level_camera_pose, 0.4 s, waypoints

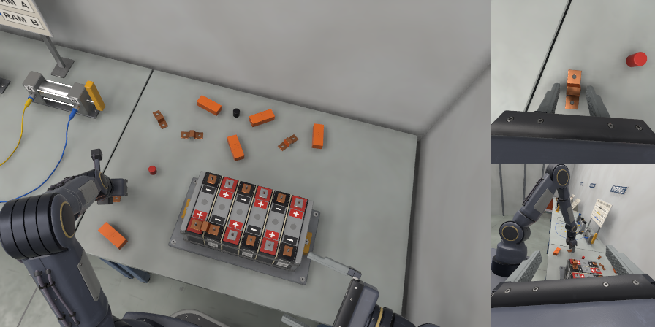R 131 717 96, -88 14 45, 37 -38 85, 110. L -342 1077 424, -2 94 34, 100 0 4, 44. Base. Camera 1099, 4 90 43, 100 -4 0
R533679274412514545537462585110 L415769356498594534600500504044 B500500500

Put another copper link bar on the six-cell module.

L415771356498594534600500504044
